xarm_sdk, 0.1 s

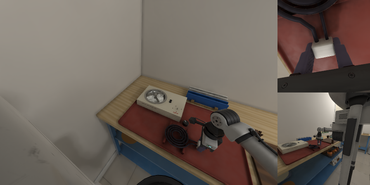R 591 -121 37, 0 0 -100, 100 -1 0, 36. Base. Camera 244 43 565, 67 39 -63, 50 -87 0
arm.set_servo_cartesian([590.7, -120.7, 37.2, -179.8, 0.2, 89.5])
arm.set_gripper_position(275)
base.move(0.0, 0.0, 0.0)

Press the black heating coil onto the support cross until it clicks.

arm.set_servo_cartesian([591.1, -119.3, 48.1, -179.8, 0.2, 89.5])
arm.set_gripper_position(0)
base.move(-0.2, -0.2, 0.0)
